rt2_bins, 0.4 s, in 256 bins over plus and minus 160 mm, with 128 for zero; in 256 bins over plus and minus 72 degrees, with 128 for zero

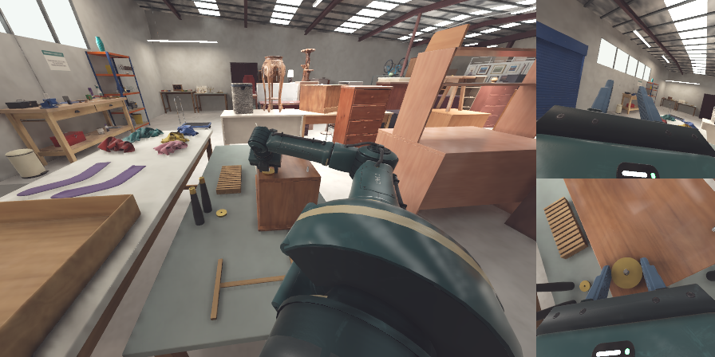R 401 -647 269, 21 -60 -77, -94 -34 0, 51. L 521 260 585, 89 -9 46, -10 -100 0, 42. Base. Head -60 29. Camera 75 -79 583, 44 -76 -48, -87 -50 0

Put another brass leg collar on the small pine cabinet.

0 128 129 128 128 128 128 97 128 128 128 128 128 128 158 128 128 128 128 128
